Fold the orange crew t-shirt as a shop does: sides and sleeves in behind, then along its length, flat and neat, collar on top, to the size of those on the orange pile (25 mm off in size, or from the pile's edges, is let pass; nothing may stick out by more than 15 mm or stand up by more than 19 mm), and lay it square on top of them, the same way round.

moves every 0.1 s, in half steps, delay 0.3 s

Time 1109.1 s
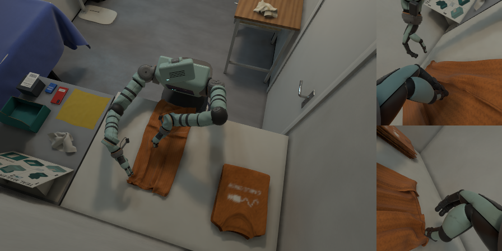C566 R422806313515596475547471417037t513515604i518564605m503564605e391802407 L455819356487598485563520575000t511458602i517463604m503460605e542747370

Lt500502500
R502496501500502500500t500498500i500502500m500502500 L505492491500498500500t500504500i501498501m499499500
R504498498502508501500 L512484470501496498500t499513502i501489503m499490502
R505500496503512502500 L517480454503496499500t499525502i503479503m499482501
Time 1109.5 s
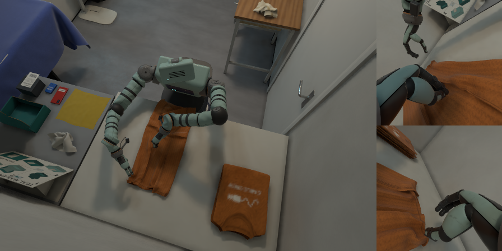C566 R422806313515596475547471417037t513515604i518564605m503564605e391803407 L454819356487598485563520575000t511459602i519460605m503458605e542747371

R505498496505512503500 L518478448503496499500t499528502i501475502m500478501
R505498496505512503500 L519478451502494497500t500519500m501484499e513498501
R505498496503514502500 L519476451501494498500i498490499e511498502
R504498498503514502500 L517476450501496498500t501503500i498497498
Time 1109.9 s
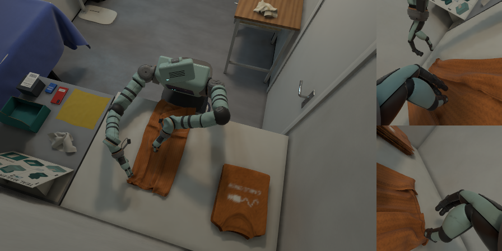C566 R422807312512596476542473413040t513513604i518566605m503565605e391802407 L457816348488598486561518577015t510474604i521447608m502447606e545747370

R505500496505512503500 L517478450501494498500
R506500494505512503500 L516482447504494498500t501500501i499500499
R507500492505514503500 L512490442504494498500t501500501
R509504489506514501500 L509496436504494498500
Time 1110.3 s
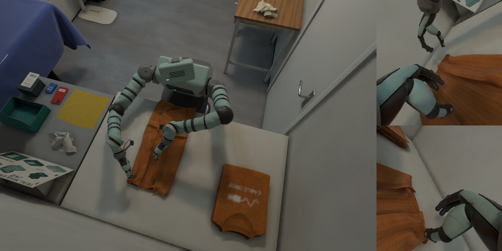C566 R422807311508597478533477409040t513513604i518566605m503565605e392800406 L461811336491599487558516580040t511488603i519434606m503435606e548746371

R509506489508514502500 L507500435504496498500t502499501i499500500m501500500
R507504488508514502500 L507500435504496498500
R509504489508514502500 L509500436504494498500t501499500
R509504489506514501500 L508500438502494497500
